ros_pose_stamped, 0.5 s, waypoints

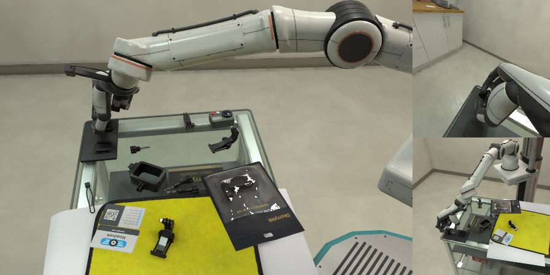R 793 511 920, 15 32 -94, 83 -55 -5, 9, tips 25 45 155, 25 86 157, 9 65 88, -15 61 79, -31 59 72. Camera 60 905 1565, 50 -56 -66, -74 -67 0
pose: {position: {x: 0.7935, y: 0.5107, z: 0.9200}, orientation: {x: -0.869, y: -0.462, z: -0.143, w: 0.106}}
gripper: {position: 0.0088}
thumb: {thumb_x: 0.0250, thumb_y: 0.0452, thumb_z: 0.1549}
index: {index_x: 0.0250, index_y: 0.0860, index_z: 0.1568}
middle: {middle_x: 0.0093, middle_y: 0.0646, middle_z: 0.0883}
ring: {ring_x: -0.0148, ring_y: 0.0614, ring_z: 0.0789}
little: {little_x: -0.0313, little_y: 0.0594, little_z: 0.0718}

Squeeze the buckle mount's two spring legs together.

pose: {position: {x: 0.7931, y: 0.5122, z: 0.9198}, orientation: {x: -0.878, y: -0.442, z: -0.147, w: 0.109}}
gripper: {position: 0.0112}
thumb: {thumb_x: 0.0250, thumb_y: 0.0432, thumb_z: 0.1552}
index: {index_x: 0.0250, index_y: 0.0880, index_z: 0.1569}
middle: {middle_x: 0.0093, middle_y: 0.0646, middle_z: 0.0884}
ring: {ring_x: -0.0146, ring_y: 0.0617, ring_z: 0.0783}
little: {little_x: -0.0305, little_y: 0.0594, little_z: 0.0720}
